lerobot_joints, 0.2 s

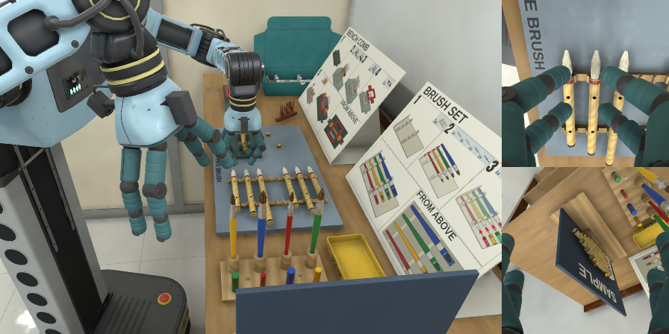R joints 113 79 -86 124 98 -99 -24, 410 -306 305, 26 0 -97, 33 94 9, 112, tips 19 -66 131, 19 66 131, -19 66 131, -19 -66 131. L joints 57 36 -67 112 67 -101 -97, 412 108 85, 0 0 -100, 97 25 0, 23, tips 19 20 131, 19 -20 131, -19 -20 131, -19 20 131. Torso joints 688. Base. Camera 532 -643 583, -11 81 -57, 99 14 2
{"right_j1.pos": 113.3, "right_j2.pos": 79.3, "right_j3.pos": -86.0, "right_j4.pos": 124.5, "right_j5.pos": 97.9, "right_j6.pos": -99.0, "right_j7.pos": -24.4, "right_grip.pos": 100, "right_thumb_x.pos": 18.6, "right_thumb_y.pos": -65.9, "right_thumb_z.pos": 131.1, "right_index_x.pos": 18.6, "right_index_y.pos": 65.7, "right_index_z.pos": 131.2, "right_middle_x.pos": -18.6, "right_middle_y.pos": 65.7, "right_middle_z.pos": 131.2, "right_ring_x.pos": -18.6, "right_ring_y.pos": -65.7, "right_ring_z.pos": 131.2, "left_j1.pos": 57.3, "left_j2.pos": 36.3, "left_j3.pos": -67.0, "left_j4.pos": 112.2, "left_j5.pos": 66.5, "left_j6.pos": -101.4, "left_j7.pos": -97.2, "left_grip.pos": 21, "left_thumb_x.pos": 18.6, "left_thumb_y.pos": 19.8, "left_thumb_z.pos": 130.8, "left_index_x.pos": 18.6, "left_index_y.pos": -19.7, "left_index_z.pos": 130.8, "left_middle_x.pos": -18.6, "left_middle_y.pos": -19.7, "left_middle_z.pos": 130.9, "left_ring_x.pos": -18.6, "left_ring_y.pos": 19.5, "left_ring_z.pos": 130.7, "t1.pos": 688.2, "forward.pos": 0.0, "left.pos": 0.0, "turn_left.pos": 0.0}

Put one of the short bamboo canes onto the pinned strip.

{"right_j1.pos": 113.3, "right_j2.pos": 79.4, "right_j3.pos": -86.0, "right_j4.pos": 124.5, "right_j5.pos": 98.0, "right_j6.pos": -98.9, "right_j7.pos": -24.4, "right_grip.pos": 100, "right_thumb_x.pos": 18.6, "right_thumb_y.pos": -65.8, "right_thumb_z.pos": 131.2, "right_index_x.pos": 18.6, "right_index_y.pos": 65.7, "right_index_z.pos": 131.2, "right_middle_x.pos": -18.6, "right_middle_y.pos": 65.7, "right_middle_z.pos": 131.2, "right_ring_x.pos": -18.6, "right_ring_y.pos": -65.7, "right_ring_z.pos": 131.2, "left_j1.pos": 57.6, "left_j2.pos": 26.6, "left_j3.pos": -70.6, "left_j4.pos": 107.1, "left_j5.pos": 62.8, "left_j6.pos": -101.0, "left_j7.pos": -93.1, "left_grip.pos": 21, "left_thumb_x.pos": 18.6, "left_thumb_y.pos": 20.1, "left_thumb_z.pos": 130.9, "left_index_x.pos": 18.6, "left_index_y.pos": -19.8, "left_index_z.pos": 130.7, "left_middle_x.pos": -18.6, "left_middle_y.pos": -19.9, "left_middle_z.pos": 131.5, "left_ring_x.pos": -18.6, "left_ring_y.pos": 19.8, "left_ring_z.pos": 130.8, "t1.pos": 688.2, "forward.pos": 0.0, "left.pos": 0.1, "turn_left.pos": 0.0}
